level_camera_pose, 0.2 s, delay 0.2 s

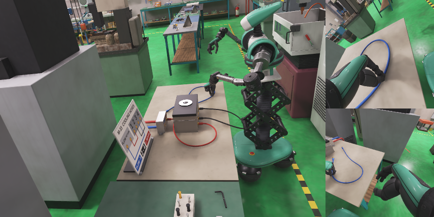R 373 626 2218, -6 87 -49, -99 0 13, 26, tips 15 26 124, 24 67 125, 6 67 125, -10 40 66, -21 39 60. L 279 860 1840, 1 100 1, 32 1 -95, 0, tips 14 -38 125, 22 -43 123, 8 -48 126, -10 -43 56, -22 -42 51. Base. Camera 880, -7 45 89, 99 14 0
R593657805494587451401500513026t500500500i500500500m500500500r500500500l500500500 L570715710501600501532501405000t500500500i500500500m500500500r500500500l500500500 B500500500

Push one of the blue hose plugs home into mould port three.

Ri501500500 L570715710501600501532501405022t501511499i502477503m499481500r500503507l501502508
